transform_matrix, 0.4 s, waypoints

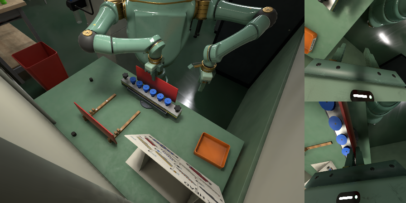R 338 -35 1030, 2 1 -100, -76 65 -1, 6. L 400 218 1032, 0 0 -100, -99 17 0, 56. Base. Camera 954 -85 1657, -58 4 -81, 4 100 2
right matrix: -0.654 -0.756 0.022 0.338 -0.756 0.654 0.009 -0.035 -0.021 -0.010 -1.000 1.030; gripper: 0.006
left matrix: -0.170 -0.985 0.000 0.400 -0.985 0.170 -0.002 0.218 0.002 0.000 -1.000 1.032; gripper: 0.056
base: 0.000 0.000 0.000

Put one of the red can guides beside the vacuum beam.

right matrix: -0.653 -0.757 0.030 0.339 -0.757 0.653 0.023 -0.047 -0.037 -0.007 -0.999 1.026; gripper: 0.000
left matrix: -0.171 -0.985 0.000 0.399 -0.985 0.171 -0.001 0.217 0.001 0.000 -1.000 1.032
